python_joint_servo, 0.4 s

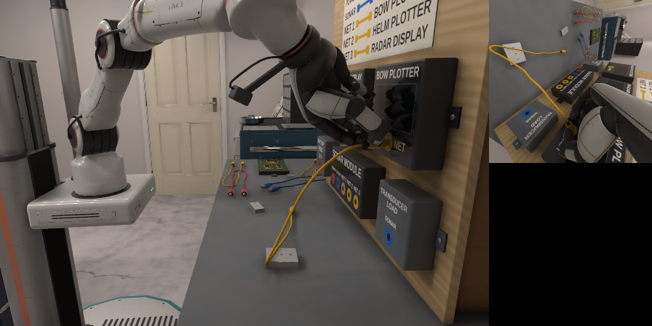R joints 49 45 48 -103 -92 41, 691 -473 1083, 78 -28 -57, 11 94 -31, 11, tips 24 43 154, 26 90 157, 8 62 104, -14 57 89, -30 56 82. Torso joints 456. Base. Camera 448 -959 1175, 5 97 -23, 100 -5 -1
arm.servo_j([0.859, 0.792, 0.843, -1.804, -1.612, 0.718])
arm.gripper.move(0.011)
arm.move_thumb(0.024, 0.043, 0.154)
arm.move_index(0.026, 0.090, 0.157)
arm.move_middle(0.008, 0.062, 0.104)
arm.move_ring(-0.014, 0.057, 0.089)
arm.move_little(-0.030, 0.056, 0.082)
torso.move(0.456)
base.move(0.000, 0.000, 0.000)

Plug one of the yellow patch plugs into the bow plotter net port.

arm.servo_j([0.863, 0.795, 0.839, -1.804, -1.619, 0.719])
arm.move_thumb(0.024, 0.044, 0.154)
arm.move_index(0.025, 0.090, 0.157)
arm.move_middle(0.009, 0.062, 0.105)
arm.move_ring(-0.014, 0.057, 0.093)
arm.move_little(-0.030, 0.056, 0.084)
